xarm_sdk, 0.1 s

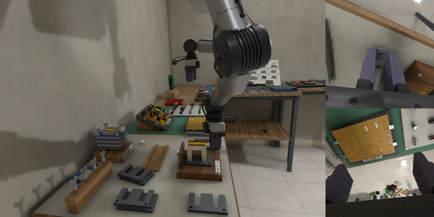R 143 -260 253, 0 0 -100, 1 -100 0, 94. L -10 94 24, -1 0 -100, -32 95 0, 15. Base. Camera -59 857 379, 32 -92 -25, -95 -31 -7
right.set_servo_cartesian([143.0, -259.8, 253.2, -179.9, -0.2, 0.3])
right.set_gripper_position(850)
left.set_servo_cartesian([-9.6, 94.3, 24.5, 179.9, -0.3, -161.5])
left.set_gripper_position(137)
base.move(0.0, 0.0, 0.0)

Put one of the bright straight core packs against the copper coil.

right.set_servo_cartesian([143.0, -259.7, 253.5, -179.9, -0.2, 0.3])
left.set_servo_cartesian([-9.7, 96.6, 29.0, 179.9, -0.3, -161.8])
left.set_gripper_position(0)
base.move(0.0, -0.1, 0.0)
